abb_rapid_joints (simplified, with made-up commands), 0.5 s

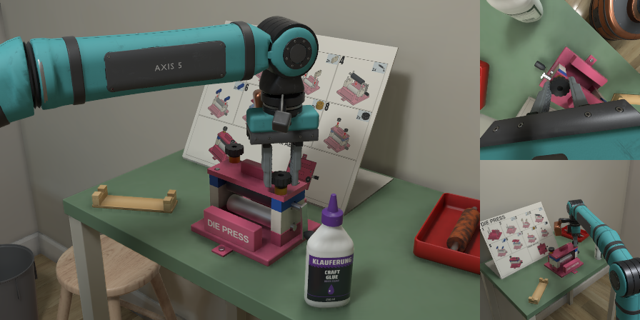R joints 41 7 83 0 90 -75, 566 -439 142, 0 0 -100, -56 83 0, 34. Camera -274 -767 578, 82 40 -41, 43 -90 -1
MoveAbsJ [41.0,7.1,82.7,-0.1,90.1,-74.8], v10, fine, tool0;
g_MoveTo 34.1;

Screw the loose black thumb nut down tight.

MoveAbsJ [41.0,7.0,82.8,-0.1,90.0,-0.9], v10, fine, tool0;
g_MoveTo 24.2;
